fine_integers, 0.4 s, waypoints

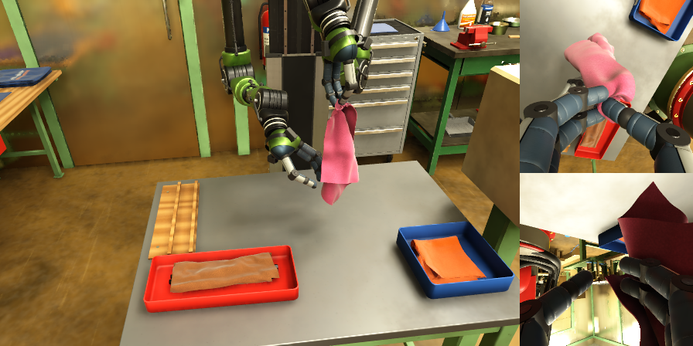R 590 7 1039, 47 66 -58, -81 58 0, 25, tips 0 -22 146, 12 21 146, -12 21 147. L 548 59 1222, 16 7 -98, 89 41 17, 0, tips 0 4 142, 12 -7 145, -12 -7 145. Base. Camera 1372 -87 1560, -84 -5 -54, -3 100 -4
58955,665,103871,-10224,19921,5330,2545,0,-2170,14562,1151,2091,14635,-1152,2080,14650,54835,5923,122207,16388,25554,2197,0,0,398,14154,1152,-657,14463,-1152,-679,14498,0,0,0

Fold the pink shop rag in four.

59548,1454,104825,-12382,18861,6522,2558,0,-2151,14566,1151,2105,14630,-1151,2094,14645,54823,5920,122218,16387,25555,2199,0,0,-980,13400,1151,629,13856,-1151,657,13866,17,-7,-1
